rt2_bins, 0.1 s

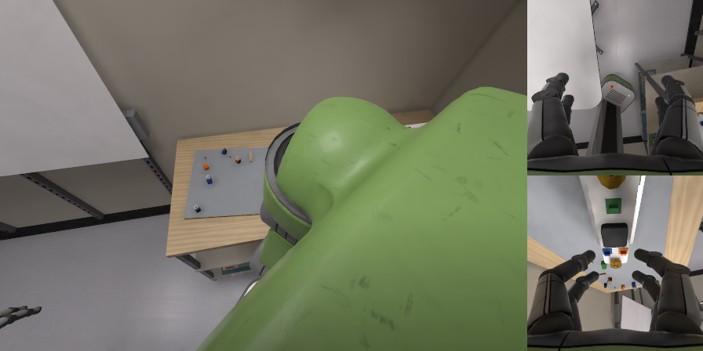R 165 -578 159, 44 15 -88, -30 96 1, 54, tips 18 -35 146, 18 35 147, -18 34 146, -18 -34 147. L 515 322 202, 0 0 -100, 52 -85 0, 126, tips 18 74 147, 18 -74 147, -18 -74 147, -18 74 147. Base. Head -56 55. Camera 72 -61 784, 32 -47 -82, -83 -56 0

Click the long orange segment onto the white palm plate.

0 128 128 128 128 128 128 145 128 128 128 128 128 128 128 128 128 128 128 128 128 128 128 128 128 128 0 128 128 128 128 128 128 128 128 128 128 128 128 127 126 130 128 128
